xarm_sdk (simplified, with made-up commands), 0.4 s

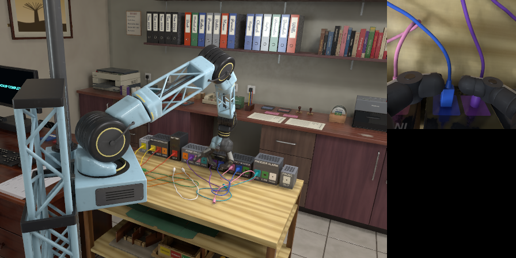R 679 452 847, -8 7 -99, -73 67 11, 15, tips 0 -20 158, 30 125 157, 0 18 160, -30 124 157. Base. Camera -9 -986 1565, 33 89 -31, 94 -34 4
arm.set_servo_cartesian([678.6, 452.2, 847.2, 173.8, -0.3, -132.4])
arm.set_gripper_position(85)
arm.move_thumb(0.0, -20.3, 157.9)
arm.move_index(30.3, 124.5, 156.9)
arm.move_middle(0.0, 18.2, 160.0)
arm.move_ring(-30.3, 124.4, 156.9)
base.move(0.0, 0.0, 0.0)

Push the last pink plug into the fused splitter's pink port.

arm.set_servo_cartesian([670.9, 441.3, 879.9, 173.9, -0.2, -135.9])
arm.set_gripper_position(107)
arm.move_thumb(0.0, -22.4, 157.9)
arm.move_index(30.3, 124.6, 156.8)
arm.move_middle(0.0, 20.2, 160.0)
arm.move_ring(-30.3, 124.2, 157.2)
base.move(0.2, 0.0, 0.0)
